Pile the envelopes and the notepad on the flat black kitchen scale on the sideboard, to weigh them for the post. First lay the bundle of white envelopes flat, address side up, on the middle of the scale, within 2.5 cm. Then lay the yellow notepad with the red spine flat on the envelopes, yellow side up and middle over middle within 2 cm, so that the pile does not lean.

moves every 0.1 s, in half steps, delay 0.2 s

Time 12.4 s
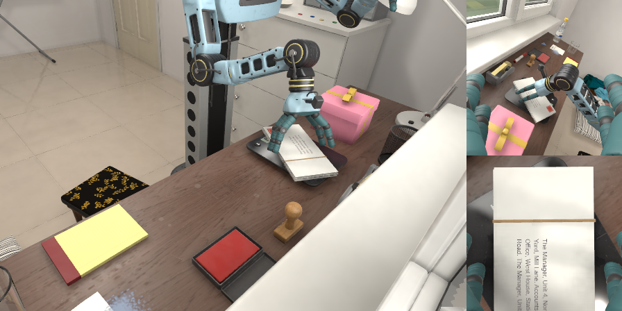C536 R546613414511591461404500473112t519424625i519575625m481573627r481427627e483593479 L587530475457533416412464531112t519566631i519434631m481434631r481566631e612564578

R471444482500502500500e497488471
R447434464500506500500e489486464
R418442444498516501500e479486465
R395458432498526501500e472488469
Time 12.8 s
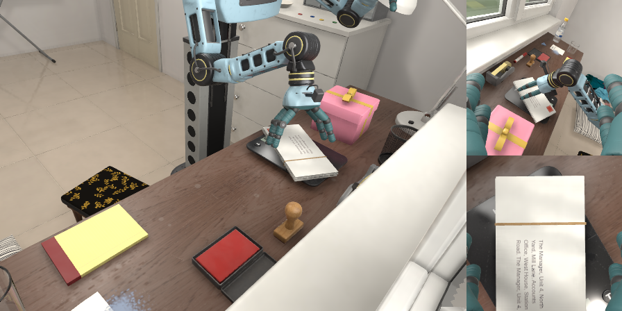C536 R543606412511591460403500474112t519424625i519576625m481576625r481424625e483592476 L587530475457533416412464531112t519566631i519434631m481434631r481566631e612564578

R382474422496536501500e465490473
R375486419494542502500e463492476
R374494418492544502500e464490478
R372498418492546502500e466488477
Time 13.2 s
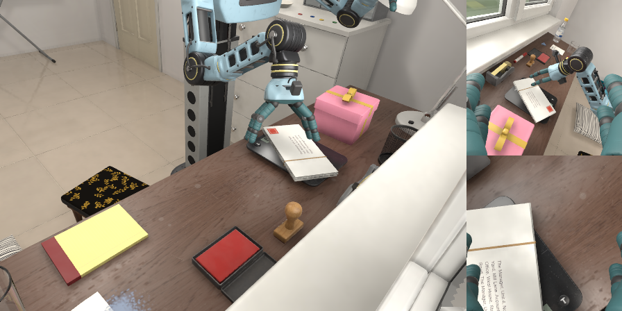C536 R528601402505591458401500487112t519424625i519576625m481576625r481424625e479590472 L587530475457533416412464531112t519566631i519434631m481434631r481566631e612564578

R372498418493546504500e469486474
R372500418493546504500e470482472
R372498416492546502500
R370498419492546502500
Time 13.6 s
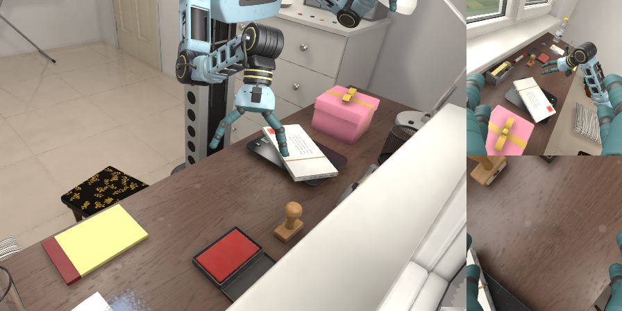C536 R509601389494589456401499511112t519424625i519576625m481576625r481424625e474589469 L587530475457533416412464531112t519566631i519434631m481434631r481566631e612563578

R370498419492546502500
R370498419492546502500t500503502i500496503m500495503r500505503
R372498418492546502500
R372500418492546502500t500503502i500496503m500495503r500505503e481454452
